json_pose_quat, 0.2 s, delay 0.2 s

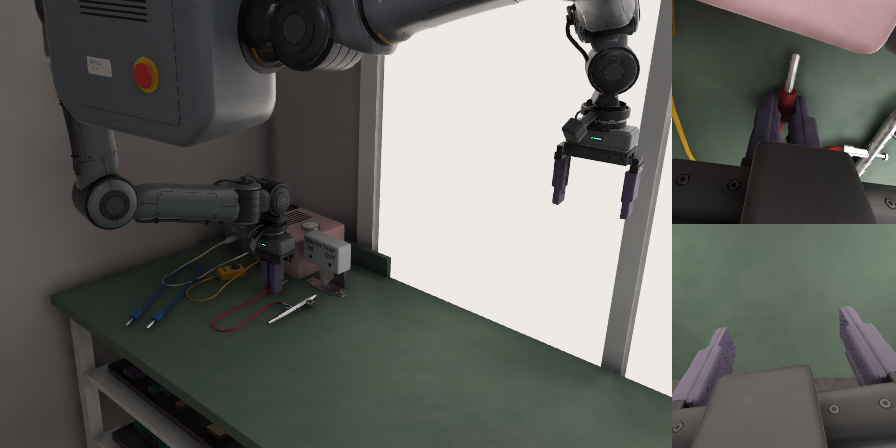R 359 -536 366, 0 0 -100, 0 -100 0, 94. L 382 128 13, 0 0 -100, -7 -100 0, 12. Base. Camera -787 -846 784, 76 53 -38, 57 -82 1
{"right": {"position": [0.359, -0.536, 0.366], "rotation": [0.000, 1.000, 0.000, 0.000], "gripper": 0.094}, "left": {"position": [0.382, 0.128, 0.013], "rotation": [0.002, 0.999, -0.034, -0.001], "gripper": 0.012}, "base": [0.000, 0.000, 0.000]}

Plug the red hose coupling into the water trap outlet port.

{"left": {"position": [0.381, 0.119, 0.038], "rotation": [0.002, 0.999, -0.039, 0.000], "gripper": 0.000}}
